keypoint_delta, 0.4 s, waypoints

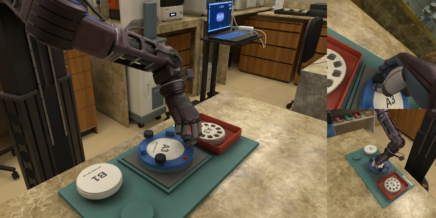R 61 362 552, -1 100 2, 53 2 -85, 18, tips 12 23 104, 20 54 105, 5 53 105, -8 34 48, -18 34 43. Base. Camera 427, 0 45 89, 100 0 0

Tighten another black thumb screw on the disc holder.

R501499501525501488476500510t506534485i497482493m500488494r499501499l500501499 B500500500
